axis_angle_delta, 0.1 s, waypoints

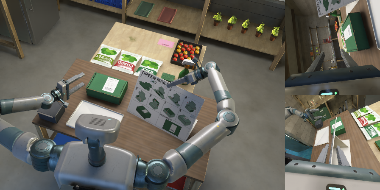R 701 -254 256, -7 79 -61, 81 -31 -50, 34. L 657 265 221, 85 -50 -14, -12 7 -99, 69. Base. Camera -429 -183 1529, 62 5 -78, 16 -98 7

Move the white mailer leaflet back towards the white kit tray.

right position: 1.8 -0.7 4.3; rotation: -0.94 0.28 -0.20 0.1; gripper: 5.6
left position: 0.1 0.1 0.0
base: 0.0 0.0 0.0
